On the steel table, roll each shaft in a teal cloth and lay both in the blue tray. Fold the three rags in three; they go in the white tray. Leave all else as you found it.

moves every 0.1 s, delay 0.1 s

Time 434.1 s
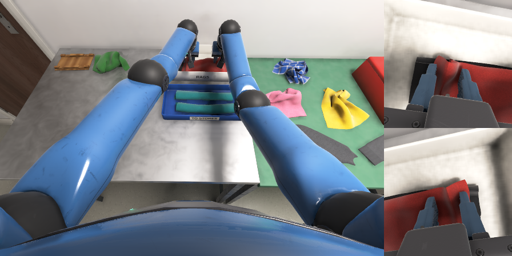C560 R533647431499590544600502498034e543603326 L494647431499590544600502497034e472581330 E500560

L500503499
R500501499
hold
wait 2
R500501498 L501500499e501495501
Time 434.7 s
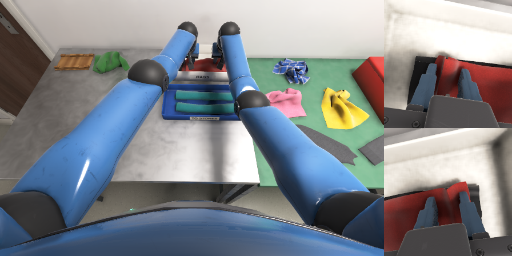C560 R533649431499590544600502498034e543604326 L494649431499590544600502497034e472581330 E500560

R500502497 L502501499e501493500
R500502498 L502502499e500505498
R500502499 L501502499e499515495
R500503500 L500502499e499509497
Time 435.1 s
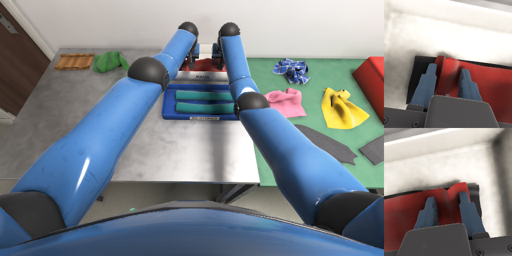C560 R533649430499590544600502498034e544605326 L495649431499590544600502497034e472580330 E500560

L500503500e499499499
Le499497500
L500502500500500500500
R500503500 Le500500499
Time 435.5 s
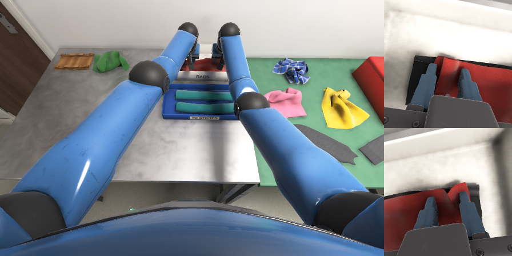C560 R533649430499590544600502498034e544605326 L495649431499590544600502497034e472581330 E500560

hold
hold
hold
R500502500 L500501500499500500505e499494500
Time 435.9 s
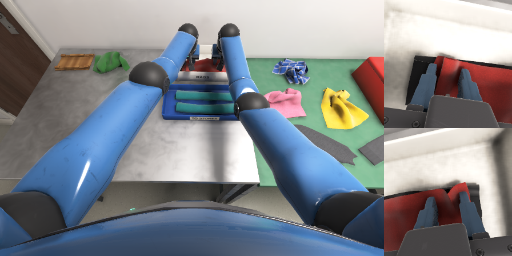C560 R533650430499590544600502498034e544605326 L495650431499590544600502497034e472582330 E500560

Le499492501
hold
hold
hold
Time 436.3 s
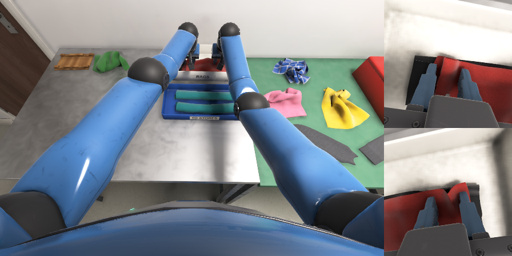C560 R533649430499590544600502498034e544605326 L495649431500590544600502497039e472579330 E500560

hold
R501502500500500500507 L499501500500500500506
hold
R502502500500500500510 L498501501500500500506e498502498
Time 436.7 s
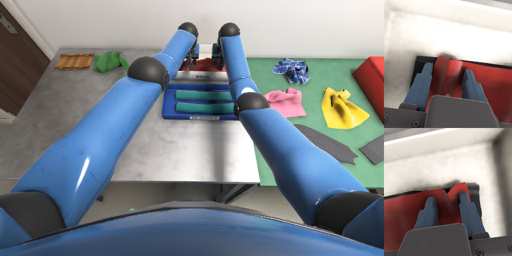C560 R533649430499590544600502498035e544605326 L495649431500590544600502497045e472579331 E500560

R502502500 L497501501e498509498
R503502500499501500507 L497501501500500500505e497514496
R503502500 L496501500e498516498
R503502500500500500500 L496501500500500501505e498513497
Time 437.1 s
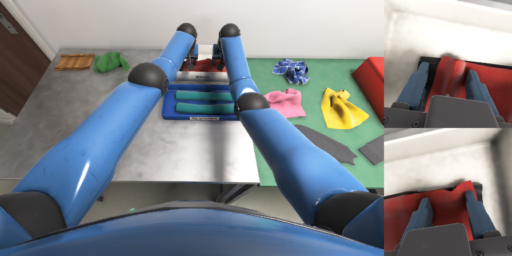C560 R533650430500590544600502497050e544605326 L494650431500590544600501497056e471583330 E500560

R503502500 L495501500
R504502500 L496501501
R504502500 L496501501
L496501500
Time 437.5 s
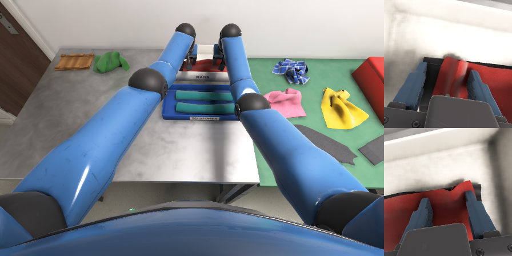C560 R534650430499590544600502498050e544606325 L492650431500590544600502497061e471586329 E500560

R502502500 L497501500
L497501501
hold
R502501500 L498500500
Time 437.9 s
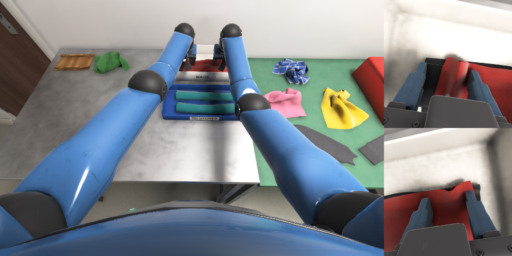C560 R535650430499590544600502498050e545606325 L492650431500590544600502497061e470588329 E500560

R502499499499500500500 L499498499
R502495497 L500494498499500500500
R501490496499500500500 L500489496
R501486494498500500500 L500486494499500500500
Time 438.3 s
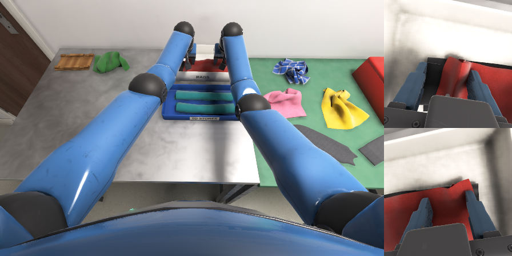C561 R535648429499590543600502498051e545606325 L491648430500590543600502497061e470590328 E500560

R500482492 L500484491498500500500
R500481489498500500500 L500481489498500500500
R500480486497500500500 L500479487498500500500
R500478485497500500500 L501479485497500500500
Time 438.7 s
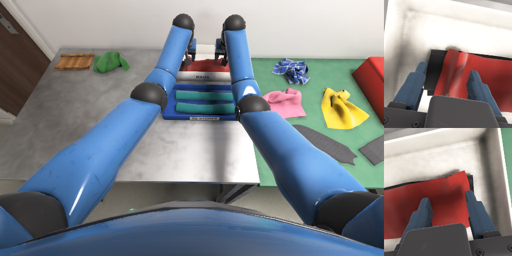C560 R535641425499591541600502498051e545607324 L491641426500591541600502497061e469596326 E500560

R500481486 L501481485497500500500
R500485489498500500500 L500485488
R500492494 L500491494
hold
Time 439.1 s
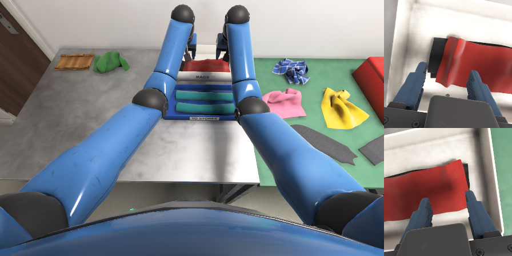C560 R535633420499592538600502498051e545608324 L491633421500592538600501497061e470600324 E500560

L500500500
R500500500
L500500500499500500493
L502505500
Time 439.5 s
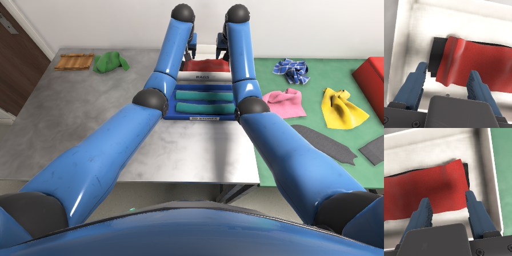C561 R535633419499593538600502498051e545608324 L492633420500592538600501497061e470600324 E500560

L505510501500499500484
L508514503
L509515503500500500490
L508515503
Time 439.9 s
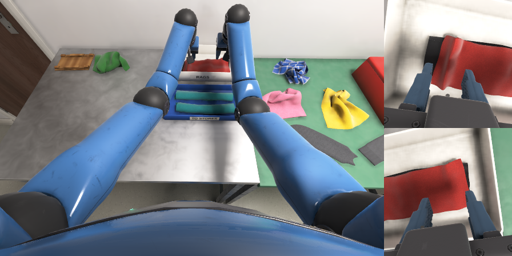C560 R535633419499593538600502498051e545608324 L494638421499593537600502498040e471599324 E500560

L506515502
L503514502
L501513502
L500511501
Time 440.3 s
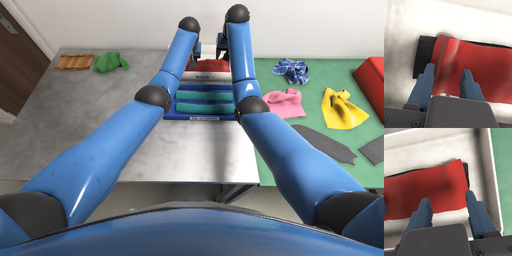C560 R535633419499593538600502498051e545608324 L496644422499593537600502498040e472597325 E500560

L499510501500499501500
L500508501
L500506500
L500505499
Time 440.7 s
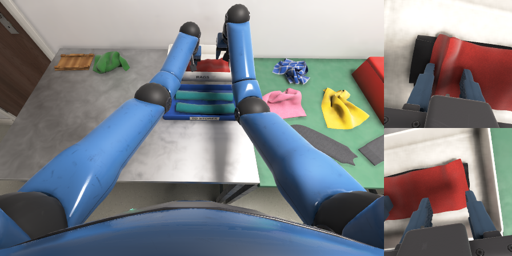C560 R535633419499593538600502498051e545608324 L496649423498593537600502498040e472596325 E500560

L500504499
L500502500
hold
hold
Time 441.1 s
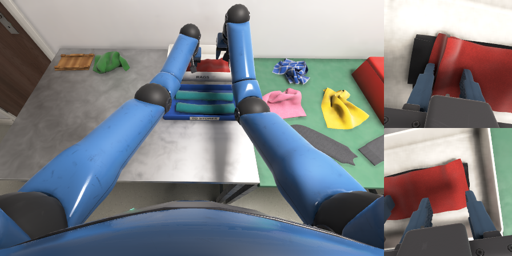C560 R535633420499593538600502498051e545608324 L496650423498593537600502498040e472596325 E500560

L500502499500500499500
L499502499500500499506
hold
L499502500500500500511
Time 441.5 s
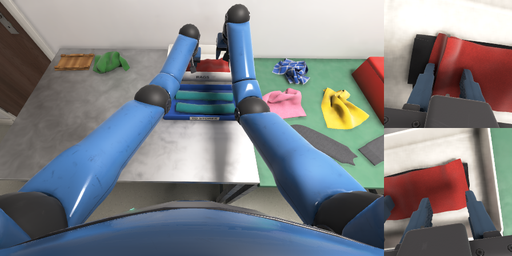C560 R535633420499593538600502498051e545608324 L496650423499593538600501498040e472597325 E500560

L498502500
L497502499500500500517
L497502499
L497502500499501500506
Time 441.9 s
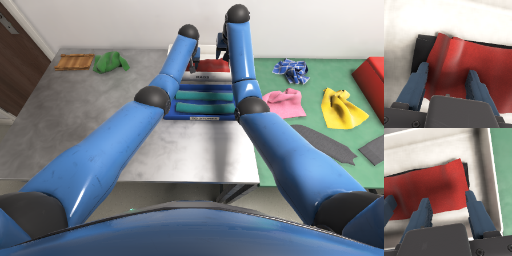C560 R535633420499593538600502498051e545608324 L495650423499593538600501498057e472598325 E500560

L496502500
L496502499500500500506
L496502499
L497501500
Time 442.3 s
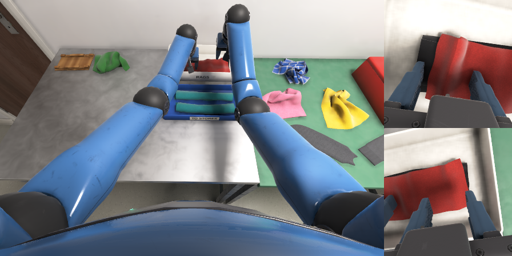C560 R535633420499593538600502498051e545608324 L494650423500593538600501498069e471599325 E500560

L497501500
L497502500
hold
L498501499
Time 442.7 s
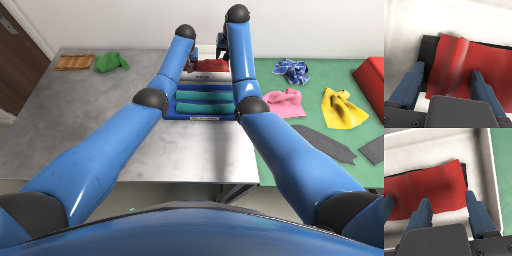C560 R535633420499593538600502498051e545608324 L493650423500593538600501498069e470599325 E500560

hold
hold
L499498500
L499494499
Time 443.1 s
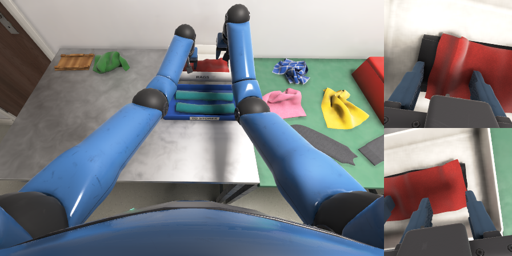C560 R535633420499593538600502498051e545608324 L493650423500593538600501498069e470600324 E500560

L499488499
L500484498
R500499499 L501482497
L501481497
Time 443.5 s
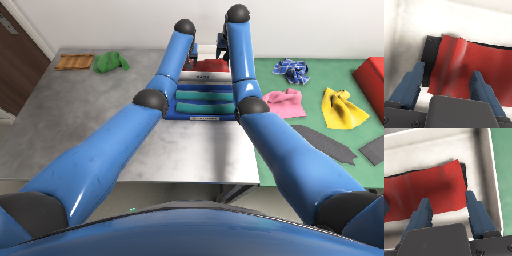C561 R535633419499593538600502498051e545608324 L492646422500593538600501498068e470600324 E500560

L500479496
L500479496
L500482496
L500485497
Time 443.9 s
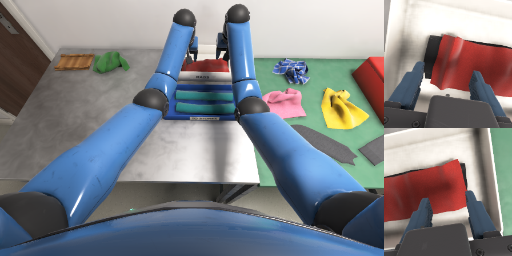C560 R535633419499593538600502498051e545608324 L493636421500593538600501498068e470600324 E500560

L500491498
hold
hold
hold
R496502502500500501492 L499503502500500500487
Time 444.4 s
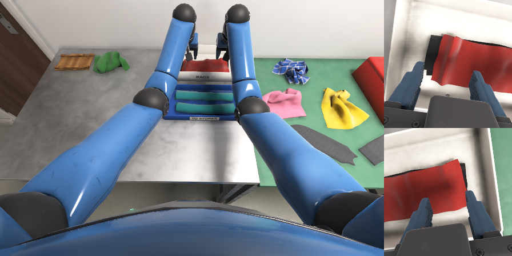C560 R535633419499593538600502498051e545608324 L493633420500593538600501498068e470600324 E500560

R491505504500500503479 L497506504500500500469
R488507506500499504500 L495507506
R486508508500499504466 L494508507500500500460
R485509508500499504500 L495510508500500500460
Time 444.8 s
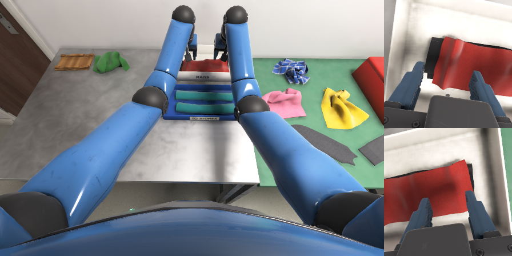C560 R532635421496593537600505498051e544607324 L491635422500593537600501498068e470598325 E500560

R485510507500499504468 L495511507500500500460
R487510506500500503500 L495510506500501500469
R489509505501500502488 L496511505500501500475
R490511505 L498512504
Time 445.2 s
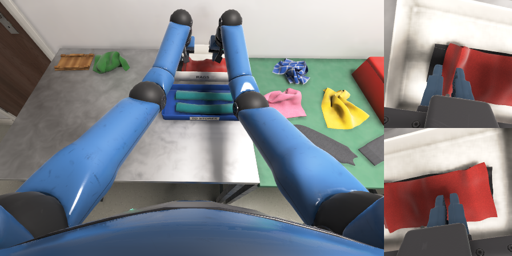C560 R526640424490592537599511499008e542604326 L489640425500593537600501497011e468595327 E500560

R491513504 L499513504
R493512503 L499512503
R495510501 L499512502
R498507500 L499511501
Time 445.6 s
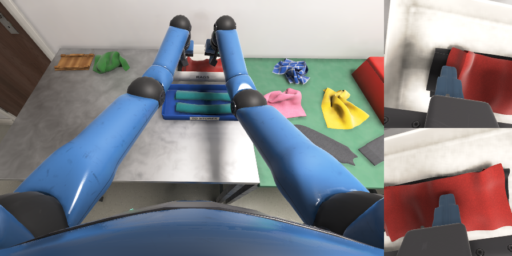C560 R522645426490592537599511499000e541602326 L488646427500593537600501497000e468593328 E500560

R500505500 L500509500
R500504500 L500507499
R500504500 L500505500
R500504500
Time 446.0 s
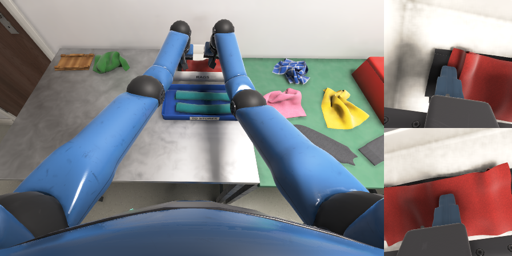C560 R521648427490592538599511499000e540603326 L488650427500593537600501497000e468592328 E500560

R501504500
R502504500
R503503500
R504501500
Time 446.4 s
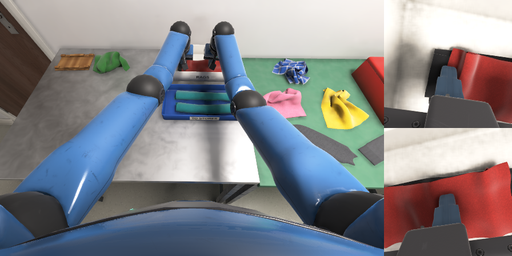C560 R522650427490592538599511499000e541603326 L488650428500593537600501497000e468591329 E500560

R505500500
R507500500
R509500500
R510500500
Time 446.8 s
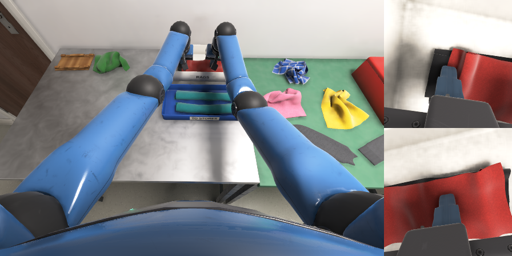C560 R524650427490592538599511499000e542604326 L488650428500593537600501497000e468591329 E500560

R511500500
R512500500
R512500500
R511501500
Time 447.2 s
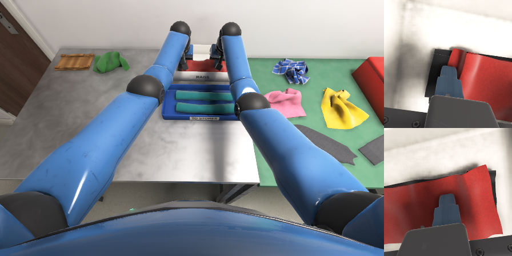C560 R529650426490592538599511499000e544605326 L488650428500593537600501497000e468591329 E500560

R511501500
R511500500
R510500500
R510501500
